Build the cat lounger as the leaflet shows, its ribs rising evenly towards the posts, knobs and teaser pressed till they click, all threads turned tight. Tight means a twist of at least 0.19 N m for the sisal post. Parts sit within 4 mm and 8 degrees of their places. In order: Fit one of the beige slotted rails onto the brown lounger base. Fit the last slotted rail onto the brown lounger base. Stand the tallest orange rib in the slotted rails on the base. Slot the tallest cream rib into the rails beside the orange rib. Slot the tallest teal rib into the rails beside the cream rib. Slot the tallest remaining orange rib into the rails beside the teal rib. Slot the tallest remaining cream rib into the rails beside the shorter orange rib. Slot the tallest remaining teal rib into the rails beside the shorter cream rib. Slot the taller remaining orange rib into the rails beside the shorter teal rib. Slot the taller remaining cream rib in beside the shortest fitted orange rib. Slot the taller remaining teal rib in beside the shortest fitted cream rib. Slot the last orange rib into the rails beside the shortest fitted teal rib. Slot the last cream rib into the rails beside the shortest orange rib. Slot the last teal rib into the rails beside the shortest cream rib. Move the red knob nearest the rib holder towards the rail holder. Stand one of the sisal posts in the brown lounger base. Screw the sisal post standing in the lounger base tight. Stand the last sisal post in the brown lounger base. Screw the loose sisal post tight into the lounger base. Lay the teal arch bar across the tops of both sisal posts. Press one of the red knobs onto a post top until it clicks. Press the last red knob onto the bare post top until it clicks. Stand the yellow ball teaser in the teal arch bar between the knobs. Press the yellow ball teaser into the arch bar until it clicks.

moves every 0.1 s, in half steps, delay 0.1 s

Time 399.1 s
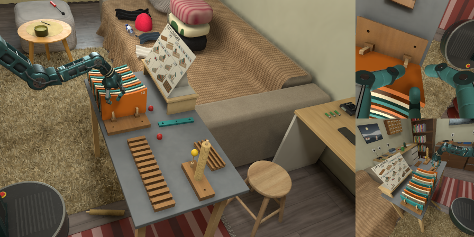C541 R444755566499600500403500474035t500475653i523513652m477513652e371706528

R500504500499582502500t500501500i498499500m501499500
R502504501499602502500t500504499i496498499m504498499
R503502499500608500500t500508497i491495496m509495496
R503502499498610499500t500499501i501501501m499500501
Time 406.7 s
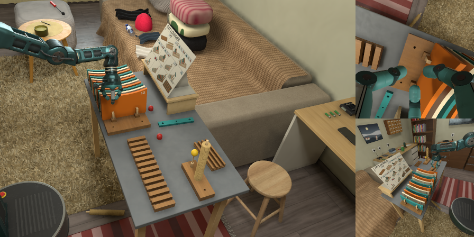C541 R444755566500600500476500597032t500476652i521512652m479512652e388683545

R503502499499494502500
R503504499500472500500
R502502501500446500500
R499504497500418500500
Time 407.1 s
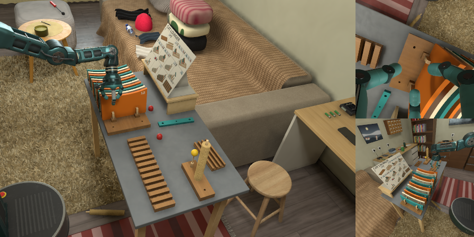C541 R445755566499600500468499595047t500468652i528516652m472516652e387685544

R501502498501400498500
R499504497503392499500
R500504496503392499500t500503500i498499500m502499500
R502504497501390498500t500505500i496498500m504498500
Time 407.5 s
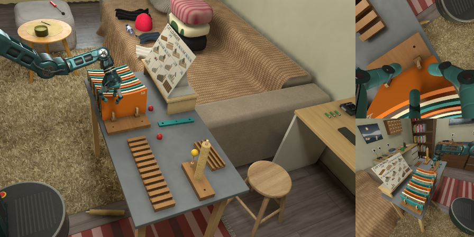C541 R444755566499600501417499556048t500468652i528516652m472516652e377699537

R502504497501392498500t500505500
R504502498501406498500t500505500i496498500m504498500
R502502497501430498500t500505500i496498500m504498500
R502502497500484500500t500503500i496498500m504498500
